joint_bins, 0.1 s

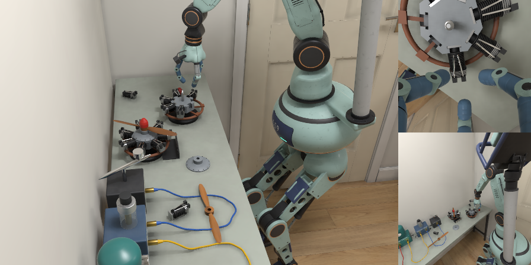R joints 31 10 124 7 34 50, 323 -209 918, 5 -5 -100, 6 -100 5, 40, tips 0 -28 146, 24 14 147, -24 14 146. Torso joints 230. Base. Camera 762 1075 1618, -28 -77 -57, -94 35 0

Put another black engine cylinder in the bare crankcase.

130 136 113 129 135 149 74 128 128 128 129 129 128 128 128 128 128 128 128 128
